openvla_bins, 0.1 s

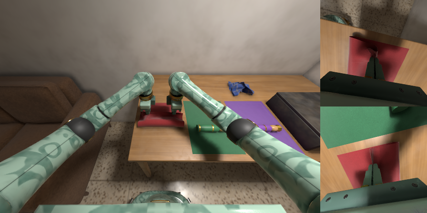R 78 31 605, 0 65 76, 0 76 -65, 2. L -70 30 603, -1 64 77, 1 -77 64, 2. Base. Head 0 50. Camera 527, 0 -64 -77

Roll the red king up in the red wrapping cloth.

128 132 130 128 128 128 0 128 131 130 128 128 128 0 128 128 128 128 128
